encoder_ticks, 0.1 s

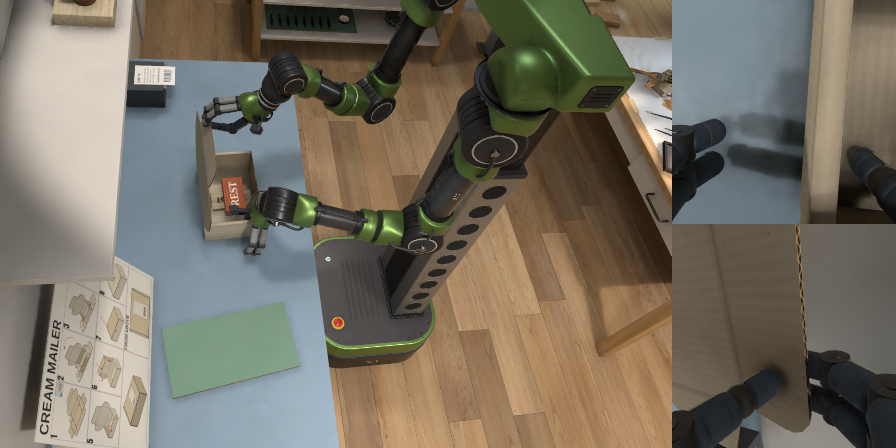R joints -23 6 125 -9 -106 15, 587 -74 267, 91 5 -40, 40 2 92, 5, tips 0 -11 142, 12 11 145, -12 12 145. L joints -11 -3 104 31 -80 98, 497 108 24, 26 10 -96, 5 -99 -9, 79, tips 0 51 145, 12 -45 146, -12 -46 147. Torso joints 713. Base. Camera 587 846 1313, -21 -50 -84, -98 14 17
1792,2111,3476,1947,845,2220,5,0,-11,142,12,11,145,-12,12,145,1928,2013,3230,2402,1138,3159,79,0,51,145,12,-45,146,-12,-46,147,713,0,0,2048

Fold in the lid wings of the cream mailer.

1781,2077,3501,1941,864,2229,0,0,2,137,12,0,140,-12,1,140,1923,2013,3226,2393,1140,3160,78,0,50,145,12,-45,146,-12,-45,147,713,0,0,2048
